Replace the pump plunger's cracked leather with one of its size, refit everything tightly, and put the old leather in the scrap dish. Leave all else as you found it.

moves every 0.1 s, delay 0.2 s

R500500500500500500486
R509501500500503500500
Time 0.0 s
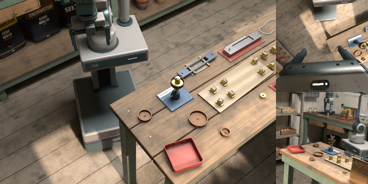C551 R460694457500600500597500526110e455633546

R523504499500509500474
R539507498500515501500
R549509497500519501477
R556510497500521500500
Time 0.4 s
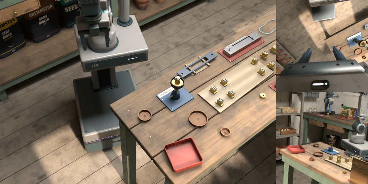C551 R465695457500600500598500518073e456633546

R558511497500522499490
R558511497499522500500
R558511497499522500500
R559510498500523500500
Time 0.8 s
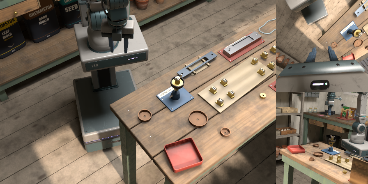C551 R485699456500600500600500493040e458633541

R558510497500523499500
R558510497499523499500
R558510497499522499500
R559511497500522499500
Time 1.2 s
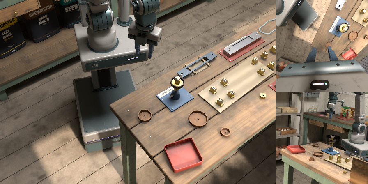C551 R511703455499600500591501459040e463634531

R558512496500523500500
R551521497499523500500
R541533499499522499500
R526540499500517499500
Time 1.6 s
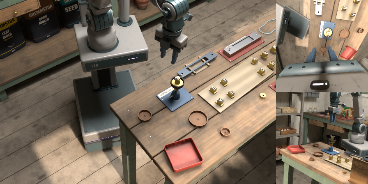C551 R535708454499600500574501433040e473638520

R512537499500510499500
R503526499
hold
R500502500500500500500
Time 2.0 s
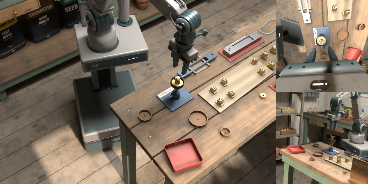C551 R544722454500600500560501420040e481642513

hold
R500500500
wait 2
R500501500
R499508502
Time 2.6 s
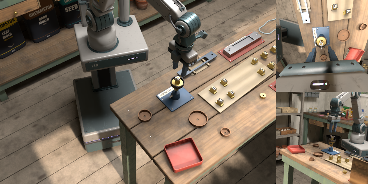C551 R544725454500600500559500419040e481643512

R499517504
R500523503
R500524501
R500521500
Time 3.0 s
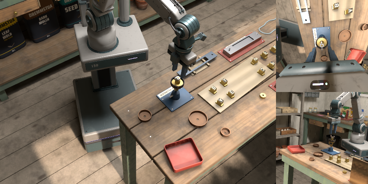C551 R544729455500600500559500419040e481643512

R499516500
R500509500
hold
hold
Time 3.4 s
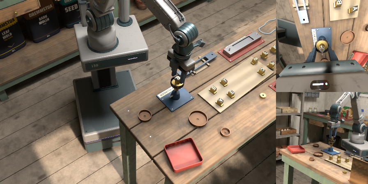C551 R544737455500600500559500419040e483644510

R500499500500500500460
hold
hold
hold
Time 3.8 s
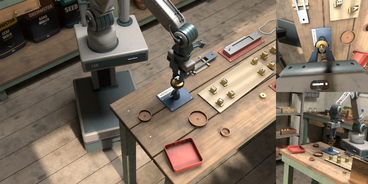C551 R544737455500600500559500419017e483644510

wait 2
R500500500500478500500
R500500500500455500500
R500500500500442500500
R500500500500441500500
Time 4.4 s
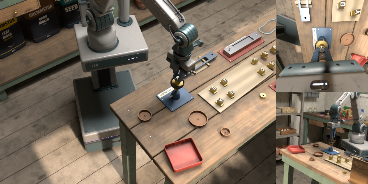C551 R544737455500600500573500431017e483644510

R499500500501441500500
R499500500501444501500
R499500500500463501500
hold
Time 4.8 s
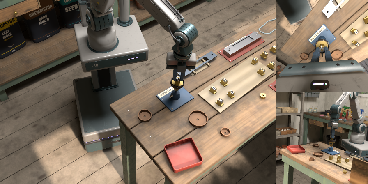C551 R544737455500600500600500506017e480645507

hold
hold
R499500501500500500529
hold
hold
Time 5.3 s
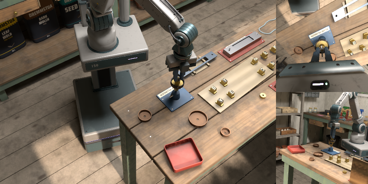C551 R544737455500600500596500528017e479645506

hold
R498498501
R495494504
R490492508
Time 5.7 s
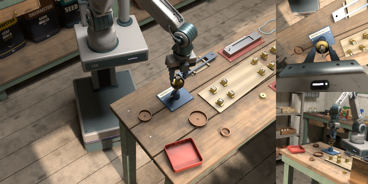C551 R544737455500600500596500528046e479645506

R484495510
R480499509
R478500504
R480500497
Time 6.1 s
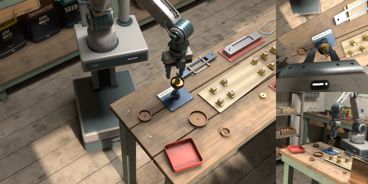C551 R540735458500600499596500528046e476642510

R483500487
R490500481
R498500479
R506500481
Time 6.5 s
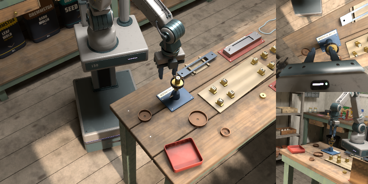C551 R533735456501600499596499528046e472640512

R515499481500501501500
R521499485
R522500492
R519500503
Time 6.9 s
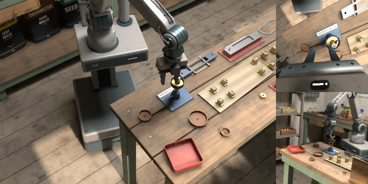C551 R536734449500600500596500528046e475643507

R515500513e503501500
R510499519
R502499520
R493500520
